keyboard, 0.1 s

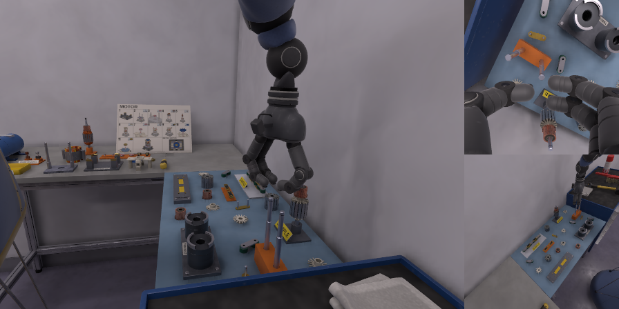R 101 218 508, 0 100 0, -67 0 75, 16, tips 0 -21 157, 15 17 159, -15 17 159. Base. Camera 417, 1 28 96, 100 -4 0

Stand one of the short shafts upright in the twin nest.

> f3 z3 thumb 0 2 -1 index 0 -3 -1 middle 0 -3 -1
